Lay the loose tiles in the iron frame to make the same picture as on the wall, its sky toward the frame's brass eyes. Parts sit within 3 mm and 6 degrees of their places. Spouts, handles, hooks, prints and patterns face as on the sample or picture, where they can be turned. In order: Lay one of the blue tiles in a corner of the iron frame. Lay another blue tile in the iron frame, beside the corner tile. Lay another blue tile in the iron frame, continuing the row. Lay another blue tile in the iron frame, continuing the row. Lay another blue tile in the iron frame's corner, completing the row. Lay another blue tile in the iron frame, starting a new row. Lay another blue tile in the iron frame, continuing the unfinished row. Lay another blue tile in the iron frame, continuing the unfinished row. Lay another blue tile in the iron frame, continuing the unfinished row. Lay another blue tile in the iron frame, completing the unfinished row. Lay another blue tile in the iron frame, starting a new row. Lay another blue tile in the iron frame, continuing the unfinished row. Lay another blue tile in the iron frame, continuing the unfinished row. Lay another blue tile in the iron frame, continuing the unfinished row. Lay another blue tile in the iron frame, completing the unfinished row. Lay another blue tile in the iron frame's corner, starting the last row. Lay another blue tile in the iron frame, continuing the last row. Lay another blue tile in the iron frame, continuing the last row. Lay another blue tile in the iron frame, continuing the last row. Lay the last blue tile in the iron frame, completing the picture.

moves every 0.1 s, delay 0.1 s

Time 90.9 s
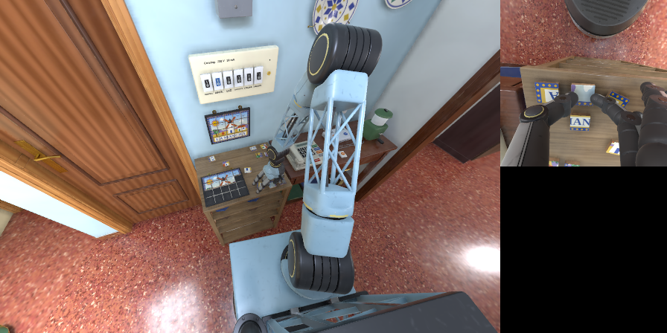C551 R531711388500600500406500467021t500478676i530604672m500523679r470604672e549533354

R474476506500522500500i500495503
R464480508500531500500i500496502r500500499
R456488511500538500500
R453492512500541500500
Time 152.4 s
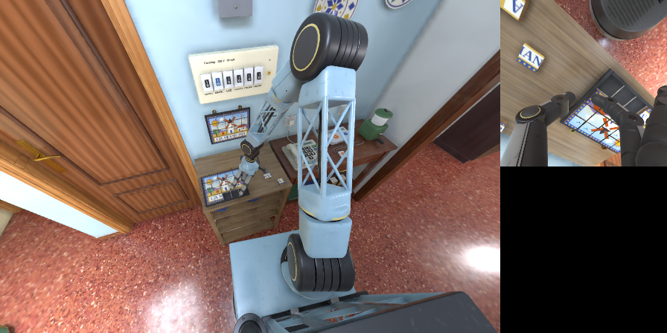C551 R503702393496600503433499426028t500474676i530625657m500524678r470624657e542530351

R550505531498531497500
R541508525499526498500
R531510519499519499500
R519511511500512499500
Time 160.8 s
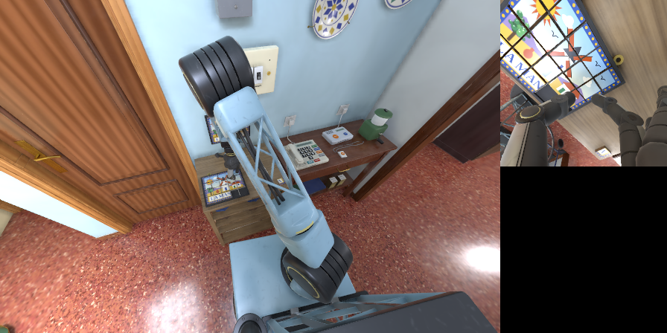C551 R479702402505600499518500598028t500473676i530624657m500524678r470625657e485537338

R521499549501453498500e528508531
R521499547501453498500e529508529
R521500546501453499500e531508528
R522500546501453499500e534509527
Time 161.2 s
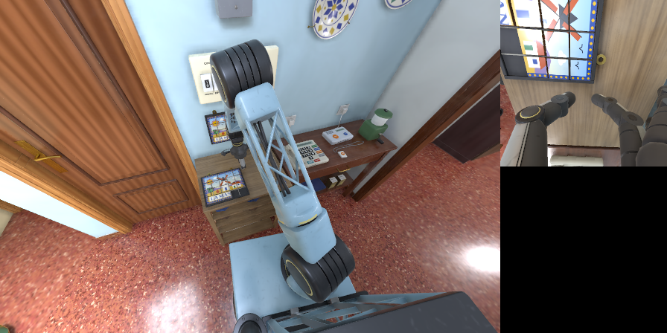C551 R487702421507600503453501588028t500473676i530624657m500524678r470625657e496541350

R523500545502453499500e538508526
R523500544503452499500
R523500544503452499500
R523500545503453500500
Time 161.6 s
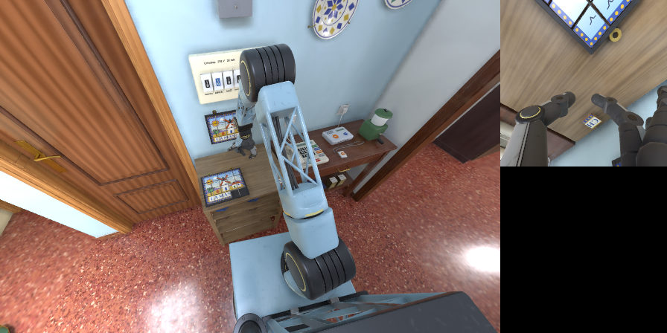C551 R496702440505599509408501540028t500473676i530624657m500524678r470625657e513545361

R522502546502455500500
R520504547502457501500
R515507542502464501500
R512510534502472501500
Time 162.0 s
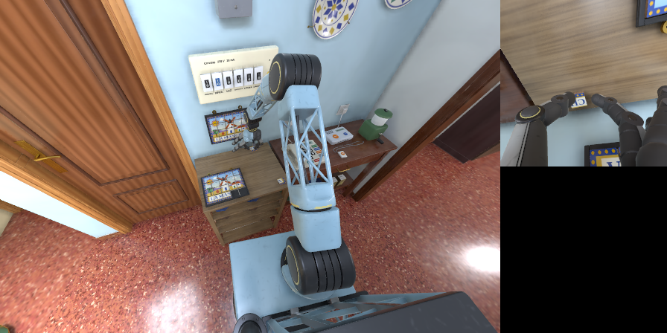C551 R504703458498599512402500482028t500473676i530624657m500524678r470625657e533554371

R506512523502482501500
R503512515501490500500
R500508507
R499504503501499500500
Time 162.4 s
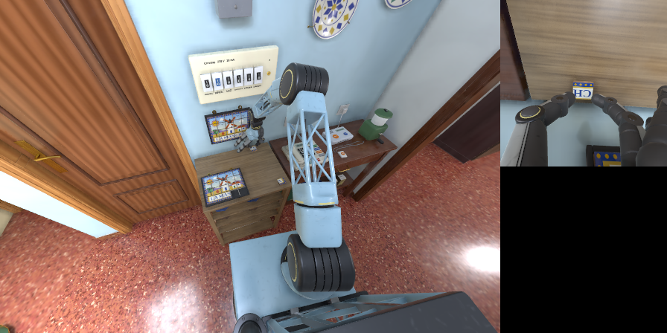C551 R506708465496599512406500465028t500473676i530624657m500524678r470625657e538561376

hold
hold
hold
hold
R501509500500502500500
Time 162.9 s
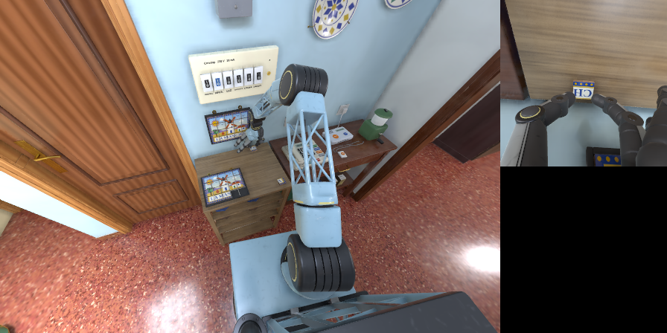C551 R506708465495599513407500465028t500473676i530624657m500524678r470625657e538561376

R501518500500503500500
R500520500
R499511500t500501500m500498500
R500504499t500505500m500494500
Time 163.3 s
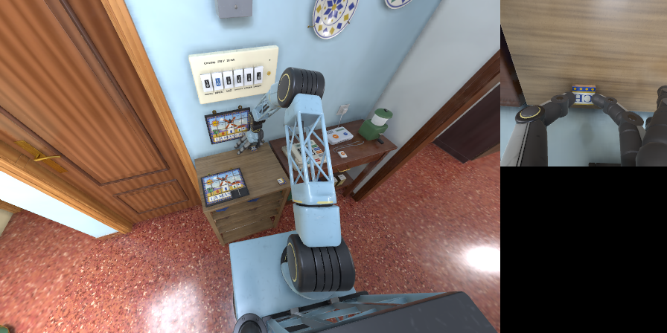C551 R506714465496599513406500467028t500473676i530624657m500524678r470625657e537564378

R500503499m500495500
Rt500505500m500499500
Rt500505500m500501500
Rt500502500m500496499
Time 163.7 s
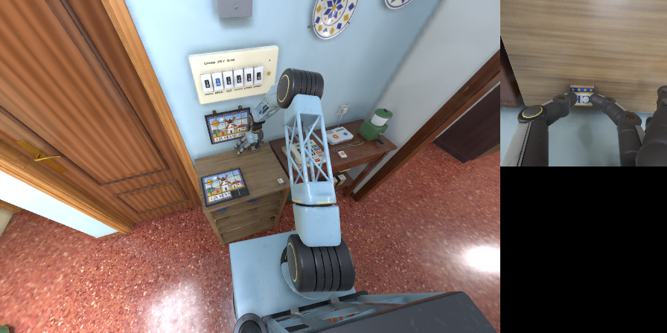C551 R506714465496599514406501467022t500478676i530624657m500523678r470625657e537564379

Rt500504498i500496503m500491497r500496504
Rt500506498i500493506m500486496r500493506
Rt500507497i500492506r500493506
Ri500492506r500492506
R500502499i500492506r500492506
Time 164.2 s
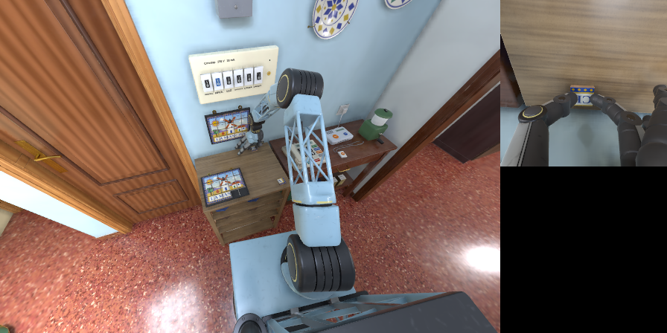C551 R506714465496599514406501467021t500477676i530617663m500522678r470618662e537564379

R501501500i500492505r500492506
R501500500i500492505r500492505
R500497500i500492505r500492505
R499492498i500492504r500492505
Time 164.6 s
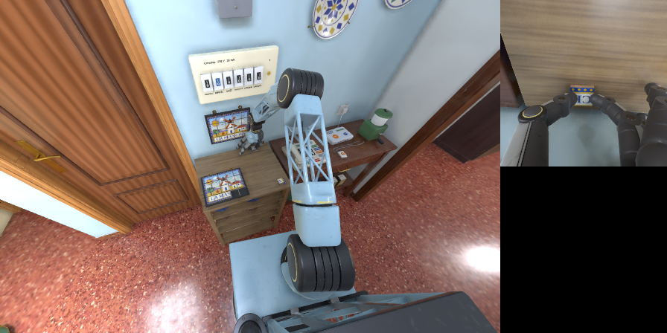C551 R506714465496599513406500467021t500477676i530608669m500521678r470609669e537564378

R498483493i500493504r500492505
R496476485i500493504r500493504
R492474473
R487480460i500495503
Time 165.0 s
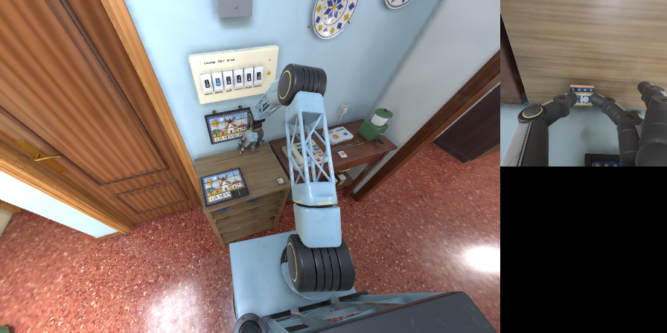C551 R505707461496599514406500467021t500477676i530600673m500521678r470600674e536556373

R484487449
R482492442i500497502r500498501
R481496438
R481498437499501500500
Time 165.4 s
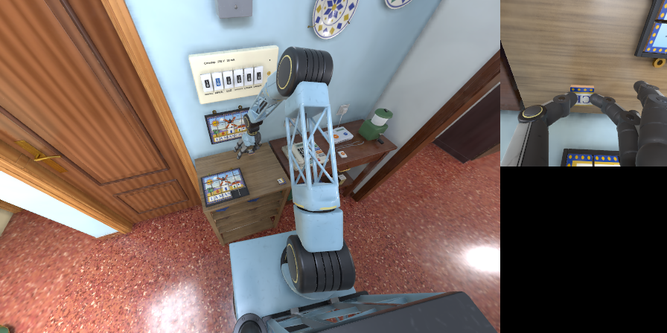C551 R498702441496599514406500467021t500477676i530596676m500521678r470598675e530543363

R481499438
R481500438
R481500438
R481500437
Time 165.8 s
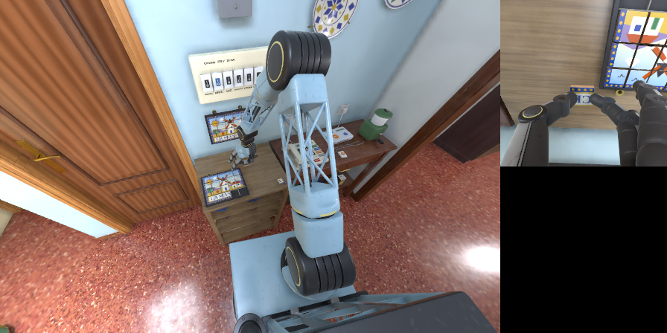C551 R490702416496599514405500468021t500477676i530595677m500521678r470598676e521533352

R481500438
R481500438
R481502439499501500500t500506498i500499500m500489496r500499500
R482504442m500490496
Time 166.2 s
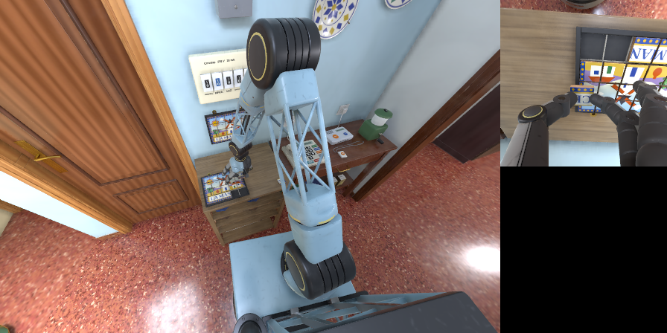C551 R482702391495599514405500468021t500477676i530595677m500521678r470597676e509527340

R485507452t500505498i500502499m500491497
R490509464i500502499
R494511478t500506498m500490496r500499500
R497510488i500499500
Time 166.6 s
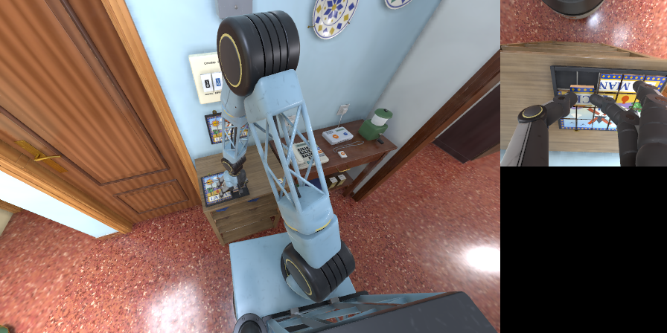C551 R477705373495599514405500469021t500476676i530596676m500521678r470596676e498527333

R498507495
Rr500499500
R500501500
hold
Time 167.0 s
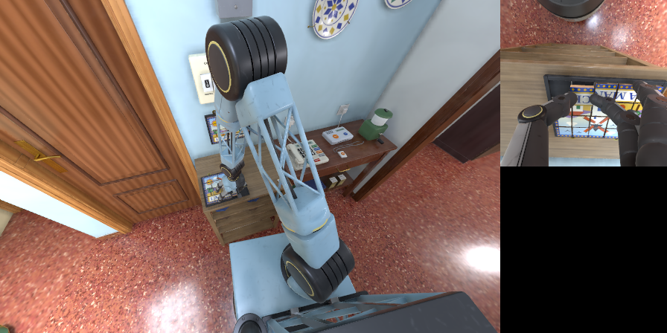C551 R476707371496599513405500469021t500476676i530594676m500521678r470595676e496528334

hold
hold
hold
R499505500
R498509500500499500500
